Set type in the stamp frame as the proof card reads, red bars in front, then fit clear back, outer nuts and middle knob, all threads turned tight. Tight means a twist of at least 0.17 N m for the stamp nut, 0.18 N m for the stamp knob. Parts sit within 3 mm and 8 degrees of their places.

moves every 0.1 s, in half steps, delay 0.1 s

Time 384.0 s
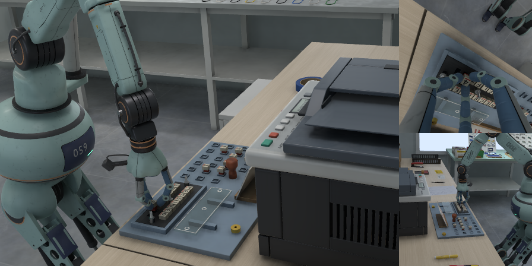C525 R455689568500600505543496590016t500486646i515509646m486508646e428552603

R501508498504498505500
R500508500
R500508500
R500508500
hold
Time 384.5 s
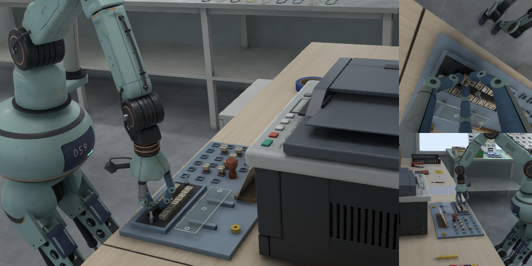C525 R455691568497600508542494591016t500486645i515509646m486508646e429555601

Rt500502499m511498495
hold
hold
Rt500501500i495499498m506499498
Rt500501500i499500500m500499500
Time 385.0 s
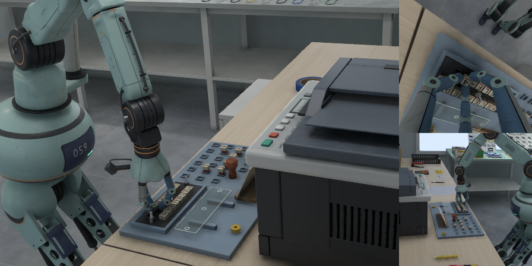C525 R455691568497600508542494591016t500486646i515508646m486508646e429555601

Rt500498500i502501500m498501500
Rt500496500i503502500m497502500
hold
hold
Rt500498500m499501500
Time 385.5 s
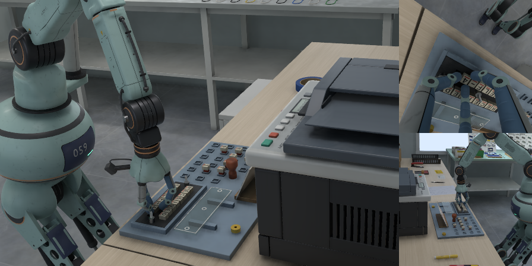C525 R455691568497600508542494591023t500482646i518510647m483509647e429555601

Rt500498500
R500498500t500498501
R500496500
R500488500t500499500
R501474503
R511464513
